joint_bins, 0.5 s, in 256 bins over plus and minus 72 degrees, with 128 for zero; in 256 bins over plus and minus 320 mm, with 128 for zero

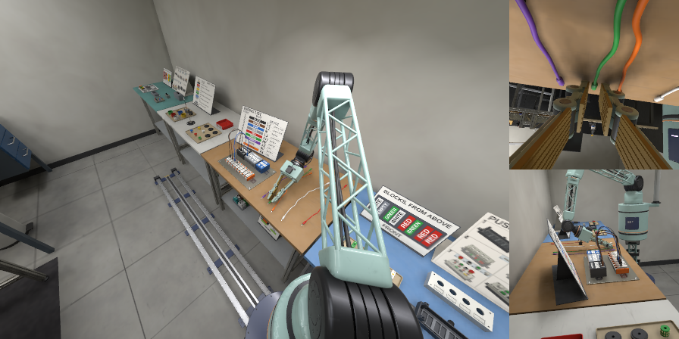R joints 30 70 94 31 74 10, 598 -132 26, -38 78 -50, -90 -43 0, 18. Torso joints 228. Base. Head -20 44. Camera 57 182 861, 67 -25 -70, -34 -94 0

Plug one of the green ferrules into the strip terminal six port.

128 128 128 128 128 128 1 128 128 128 128 128 128
